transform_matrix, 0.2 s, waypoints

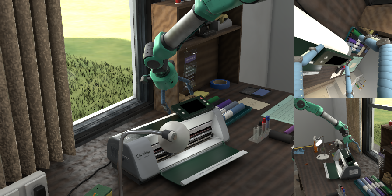R 791 424 213, 49 -33 -80, 81 50 29, 128. Camera -914 651 911, 93 -6 -37, -7 -100 -3
matrix: -0.308 0.813 0.494 0.791 0.799 0.503 -0.329 0.424 -0.516 0.294 -0.805 0.213; gripper: 0.128

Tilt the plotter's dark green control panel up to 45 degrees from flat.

matrix: -0.308 0.811 0.497 0.795 0.800 0.503 -0.327 0.419 -0.515 0.297 -0.804 0.213
